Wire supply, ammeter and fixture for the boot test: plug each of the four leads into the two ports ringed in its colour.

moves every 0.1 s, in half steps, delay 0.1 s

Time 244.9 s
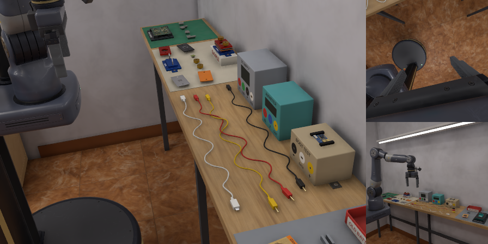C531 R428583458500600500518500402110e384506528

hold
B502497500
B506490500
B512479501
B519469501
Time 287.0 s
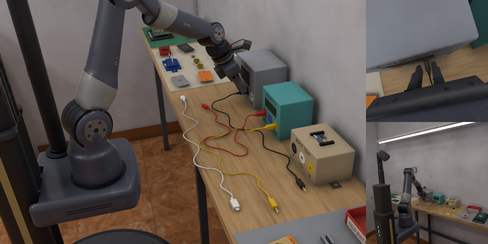C531 R537657559542590511524500403024e455554513

R467478493500460500500
R465492492500452500500
R462498491500448500500
R460500492500448500500
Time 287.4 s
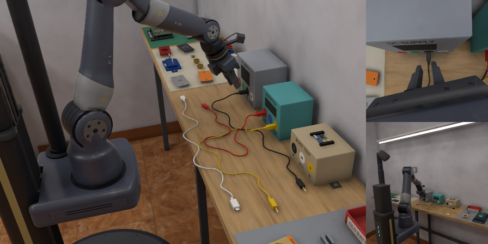C531 R531651558538590522550500413024e449551507

R460500492500448500500
R461502493498446501506
R461502493498446501500
R463500493500446500500
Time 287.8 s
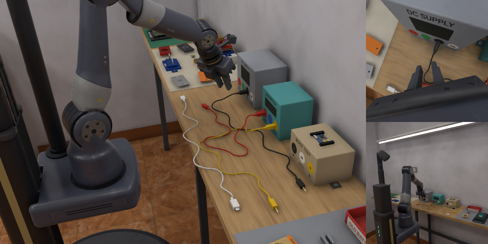C531 R522652556526590534579500439027e446549503

R462502491500446500500
R460502492500446500500
R461502493500446500500
R463502493500448500500
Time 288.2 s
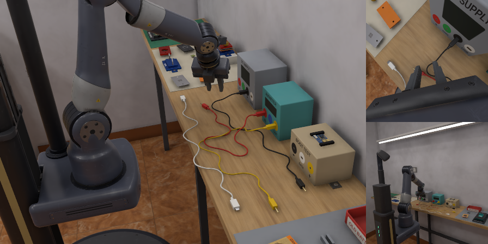C531 R514652555511590542597500475030e445549501

R465506492498448501500
R470512494497448499500
R480524497499448498500
R489528498500458500500
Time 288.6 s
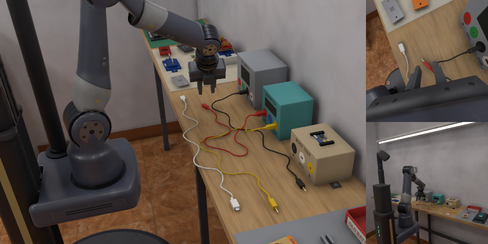C531 R506654554494591542599500513030e448549502

R496524500501470502500
R498514501500484500500
hold
R499500498500498500500
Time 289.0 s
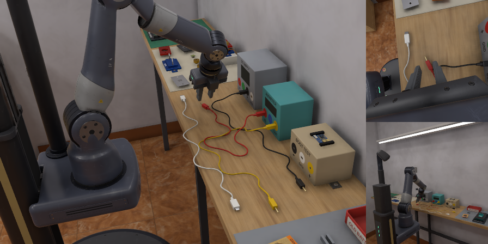C531 R505659554484590540593500536030e454552504

hold
R499500498
R497504499500496500497
R498510501500486500500
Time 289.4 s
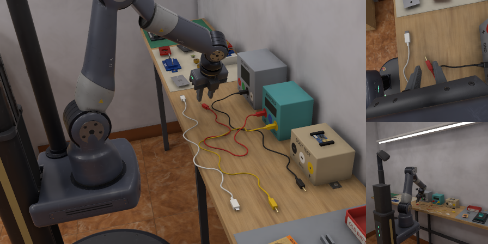C531 R505659554484590539593500537030e454552504

R501518502500480500495
R501524502500480500500
R501526502500484500500
R500524500
